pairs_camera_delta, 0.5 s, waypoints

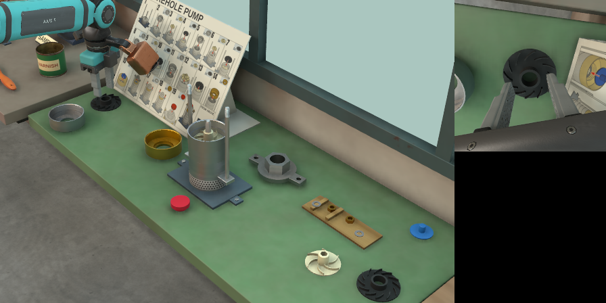R -336 -174 1887, 0 82 57, 49 -50 72, 44. Camera 1779, 0 -82 -57

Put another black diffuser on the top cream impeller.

position x=+2 y=+23 z=+12
